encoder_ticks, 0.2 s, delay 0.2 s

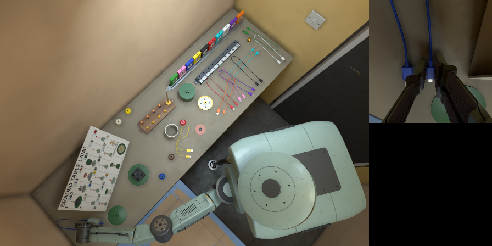R joints -20 104 121 41 -124 -77 -170, 940 28 19, 7 -3 -100, -41 -91 0, 13. Torso joints 607. Base. Camera 431 -101 1440, -7 -22 -97, -97 24 1
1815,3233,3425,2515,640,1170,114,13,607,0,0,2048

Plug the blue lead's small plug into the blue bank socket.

1813,3230,3425,2521,643,1176,111,7,606,0,0,2048
